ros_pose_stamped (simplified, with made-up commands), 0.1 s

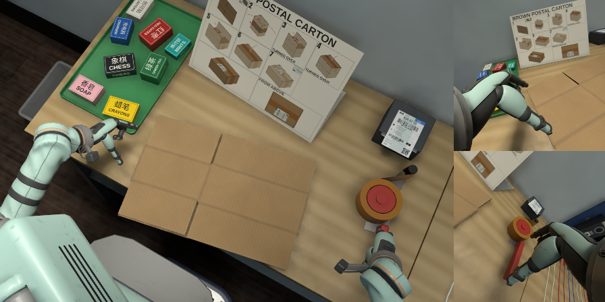R 409 -383 157, 0 0 -100, 100 0 0, 60, tips 13 -11 103, 13 88 104, 5 36 62. L 359 241 126, 10 -54 -84, -98 -19 1, 60, tips 13 11 103, 13 -88 104, 6 -37 63. Base. Camera 90 -176 1245, 31 16 -94, 49 -87 1
right_pose: {position: {x: 0.4086, y: -0.3833, z: 0.1566}, orientation: {x: -0.707, y: -0.708, z: 0.000, w: 0.001}}
right_gripper: {position: 0.0599}
right_thumb: {thumb_x: 0.0127, thumb_y: -0.0105, thumb_z: 0.1032}
right_index: {index_x: 0.0131, index_y: 0.0877, index_z: 0.1043}
right_middle: {middle_x: 0.0051, middle_y: 0.0363, middle_z: 0.0625}
left_pose: {position: {x: 0.3586, y: 0.2409, z: 0.1263}, orientation: {x: 0.740, y: -0.610, z: 0.217, w: 0.184}}
left_gripper: {position: 0.0603}
left_thumb: {thumb_x: 0.0128, thumb_y: 0.0106, thumb_z: 0.1032}
left_index: {index_x: 0.0131, index_y: -0.0877, index_z: 0.1043}
left_middle: {middle_x: 0.0056, middle_y: -0.0369, middle_z: 0.0628}
base: {forward: 0.0000, left: 0.0000, turn_left: 0.000}

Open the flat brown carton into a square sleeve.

right_pose: {position: {x: 0.4090, y: -0.3833, z: 0.1566}, orientation: {x: -0.707, y: -0.708, z: 0.000, w: 0.002}}
right_gripper: {position: 0.0601}
right_thumb: {thumb_x: 0.0126, thumb_y: -0.0103, thumb_z: 0.1033}
right_index: {index_x: 0.0137, index_y: 0.0890, index_z: 0.1043}
right_middle: {middle_x: 0.0053, middle_y: 0.0361, middle_z: 0.0633}
left_pose: {position: {x: 0.3531, y: 0.2492, z: 0.1227}, orientation: {x: 0.744, y: -0.609, z: 0.215, w: 0.175}}
left_thumb: {thumb_x: 0.0128, thumb_y: 0.0103, thumb_z: 0.1033}
left_index: {index_x: 0.0136, index_y: -0.0890, index_z: 0.1042}
left_middle: {middle_x: 0.0053, middle_y: -0.0364, middle_z: 0.0634}
base: {forward: -0.0001, left: 0.0000, turn_left: 0.000}
